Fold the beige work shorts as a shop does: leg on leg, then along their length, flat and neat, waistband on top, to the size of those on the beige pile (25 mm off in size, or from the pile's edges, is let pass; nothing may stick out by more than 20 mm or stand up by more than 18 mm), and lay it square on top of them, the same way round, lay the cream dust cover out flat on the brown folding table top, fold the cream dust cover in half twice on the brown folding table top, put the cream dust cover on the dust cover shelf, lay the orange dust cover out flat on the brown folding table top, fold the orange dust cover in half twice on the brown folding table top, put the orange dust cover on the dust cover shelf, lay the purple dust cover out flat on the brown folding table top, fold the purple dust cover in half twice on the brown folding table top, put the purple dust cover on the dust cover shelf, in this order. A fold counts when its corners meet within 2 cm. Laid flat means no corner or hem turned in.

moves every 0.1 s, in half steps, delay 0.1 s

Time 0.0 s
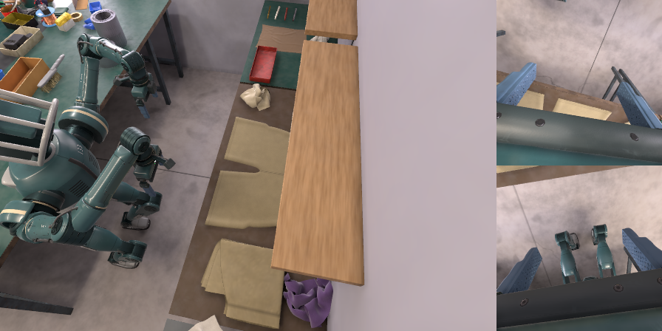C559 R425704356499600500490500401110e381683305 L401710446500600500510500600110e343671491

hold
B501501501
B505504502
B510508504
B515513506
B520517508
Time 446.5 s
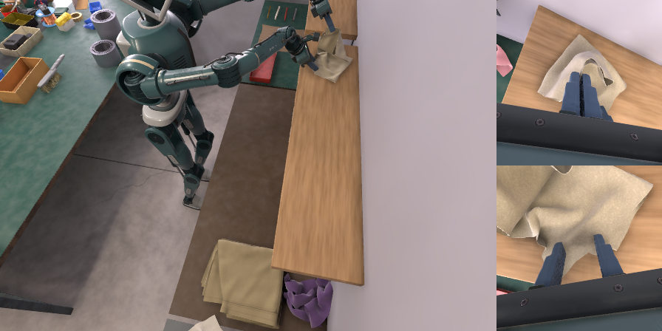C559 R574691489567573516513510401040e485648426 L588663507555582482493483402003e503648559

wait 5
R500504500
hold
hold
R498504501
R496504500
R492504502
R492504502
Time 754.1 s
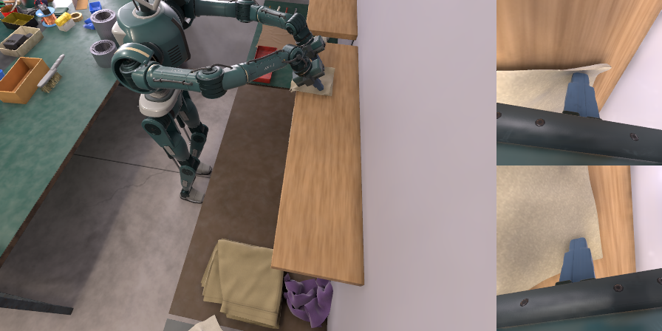C559 R576691453566575506575436486000e474650415 L581691480560575472575436487000e499667551

hold
R504504500 L506506499
R508504498 L508506498
R509504499 L510506497
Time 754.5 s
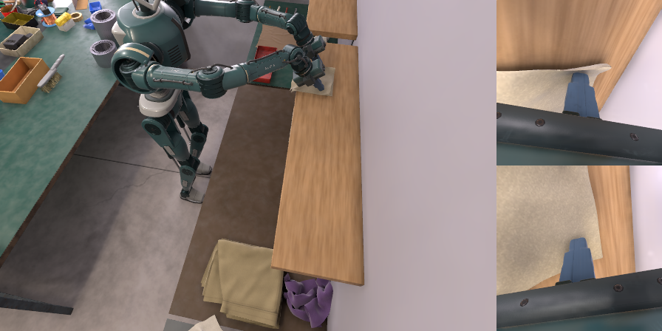C559 R577691453566575506575436486000e474650416 L581691480560575472575436487000e499667550

R509504499 L510506497
R509504499 L510506497
R511504498 L510506497
R511504498 L511506498
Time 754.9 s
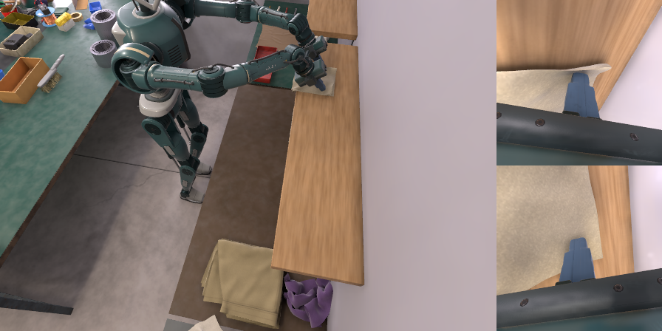C559 R578691453565575506575436486000e475651417 L583691480559575472575436487000e499666548

R509504499 L509506499
R509504499 L508506498
R511504498 L510506497
R511504498 L511506498
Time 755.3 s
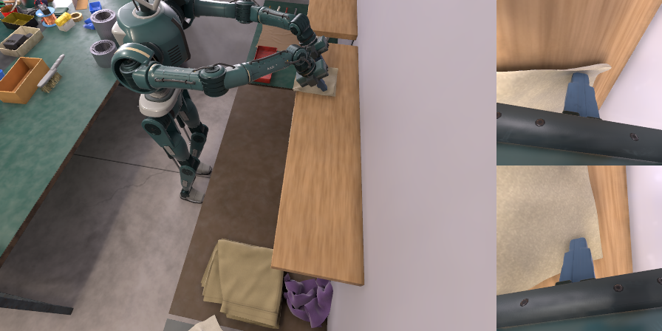C559 R580691453565575506575436486000e475652419 L584691480559575472576436487000e499666546

R510504497 L511504498
R509504499 L511504498
R509504499 L510504497
R509504499 L508504498
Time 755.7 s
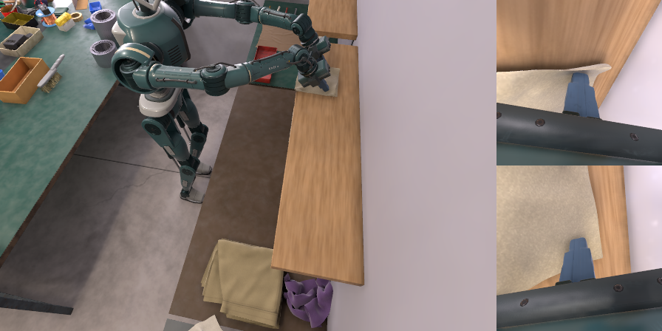C559 R581691452565575506575436486000e476652421 L586691479559576472576436487000e499665544

R509504499 L508504498
R509504499 L510504497
R509504499 L510506497
R509504499 L508506498
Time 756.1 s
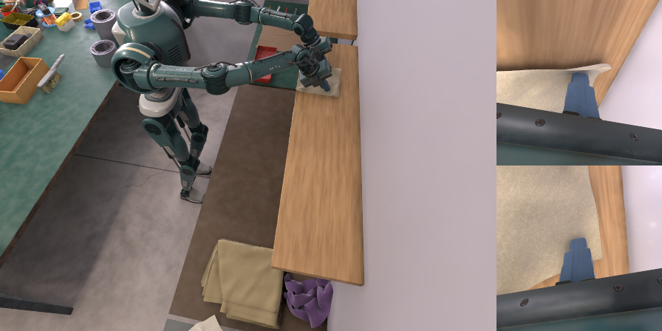C559 R583691452565575506575436486000e477653423 L587691479559576472576436487000e498664542

R511504498 L508504498
R511506498 L511504498
R509506499 L510504497
R509504499 L508506498
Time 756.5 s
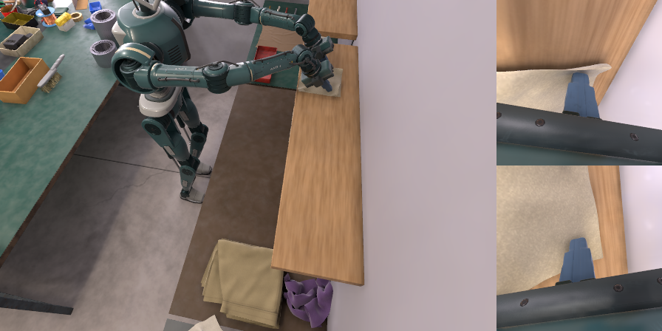C559 R584691452566575506575436486000e477654425 L589691479559576472576436487000e498663539

R509504499 L508506498
R511506498 L511506498
R511506498 L511506498
R509506499 L510506497
